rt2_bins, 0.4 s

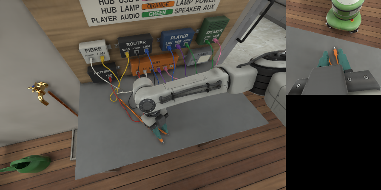R 622 66 91, -50 -24 -83, -43 90 0, 30. Base. Head -14 57. Camera 510 178 602, 53 -13 -84, -24 -97 0

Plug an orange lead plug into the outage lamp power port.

0 126 128 122 129 127 133 175 128 128 128 128 128
